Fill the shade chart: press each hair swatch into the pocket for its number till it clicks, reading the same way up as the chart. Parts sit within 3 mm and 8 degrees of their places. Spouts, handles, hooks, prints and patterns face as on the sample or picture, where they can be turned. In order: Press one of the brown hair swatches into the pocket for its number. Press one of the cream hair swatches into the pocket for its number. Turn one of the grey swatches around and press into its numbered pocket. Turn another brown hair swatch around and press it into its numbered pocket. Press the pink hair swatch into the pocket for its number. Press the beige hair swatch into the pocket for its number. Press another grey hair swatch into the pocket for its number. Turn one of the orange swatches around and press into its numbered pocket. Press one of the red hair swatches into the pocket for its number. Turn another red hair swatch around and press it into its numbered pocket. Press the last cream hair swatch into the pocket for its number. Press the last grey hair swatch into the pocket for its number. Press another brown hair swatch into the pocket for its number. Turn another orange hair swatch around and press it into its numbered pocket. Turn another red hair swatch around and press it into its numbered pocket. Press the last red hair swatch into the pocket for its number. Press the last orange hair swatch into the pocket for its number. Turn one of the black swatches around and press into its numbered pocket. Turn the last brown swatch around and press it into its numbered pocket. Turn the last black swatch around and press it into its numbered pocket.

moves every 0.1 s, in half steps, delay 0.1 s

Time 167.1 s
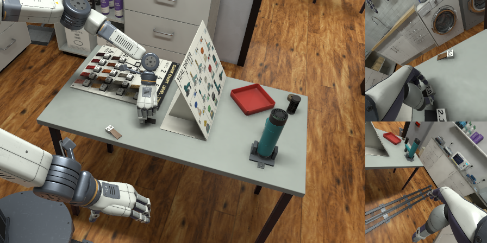C546 R473686353500600500596500527096t515488623i521606624m504606625r487607622l472604602e398576333 L475752495500600500503500600017t516476624i515430625m506457574r490459566l478461560e410666537

L500502500t500496500i500504500
hold
Lt499497500i500504500
Lt499499500i500502500
Lt500494498i501506498m500500498r500500498l500500499
L500496500t501489497i501511497m500500497r500500497l501500497
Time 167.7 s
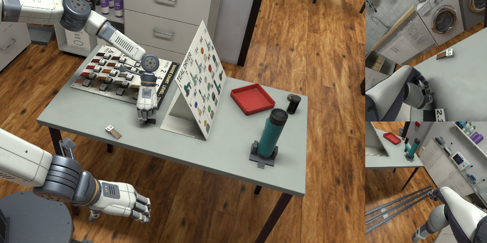C546 R473686353500600500596500527096t515488623i521606624m504606625r487607622l472604602e397576333 L475752495500600500503500600013t515472624i515433626m506457574r490459566l478461560e410667536

L500484500t501488497m500500497
L500470503500496500500t501488497i501511497m500500497r500500497l501499497
L502460520500480500500i502511497m500500497r500500497l501499497
L503460539500460500500m500500497
L503466561500442500500m500500497r500500497l500500498e454460569
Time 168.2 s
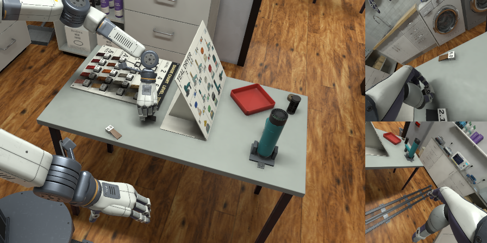C546 R473686353500600500596500527096t515488623i521606624m504606625r487607622l472604602e397576333 L476747496500600500498500600011t515471624i515434625m506457570r490459562l479460556e409664540

L504474572500430500500m500500497l500500498e450456568
L505480578500424500500e450456562
L505484578500424500500m500500497r500499497l500499498e456458552
L506486576500424500500e463448540
L506488576500424500500e477440527
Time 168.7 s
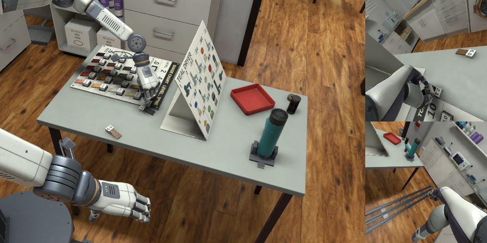C546 R473686353500600500596500527096t515488623i521606624m504606625r487607622l472604602e398576332 L477741513500600500443500582011t515471624i516434625m506457566r490459559l479460553e398653556

L506492573500426500500m500499498r499499499l500499499e491438513
Re502500501 L505496568500430500500e512424492
L505494552500444500500
L503496537500462500500
L504496527500474500500e518464482
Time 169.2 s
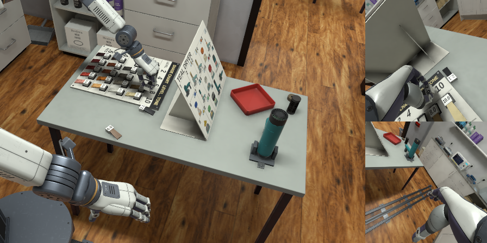C546 R473686353500600500596500527096t515488623i521606624m504606625r487607622l472604602e398576333 L478739531500600500407500536011t515471624i516434625m506456563r490458557l478458551e397637557

L503498524500478500500e503486497
L502500523500478500500e493498505
L502500523500476500500e488508511
L503498524500476500500e476522522
L504500538500460500500e456554539
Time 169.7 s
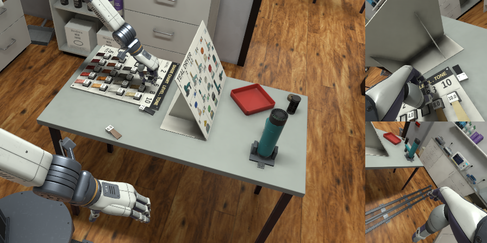C546 R473686353500600500596500527096t515488623i521606624m504606625r487607622l472604602e398576333 L478738537500600500401500516011t515471624i516434625m506456563r490458557l478458551e398633556

Re500502500 L506498561500440500500e445572543
L506498579500426500500t502488497m500499500r500499499e453568531
L505500583501422498500
L505502580503422500500
L506506576502422501500
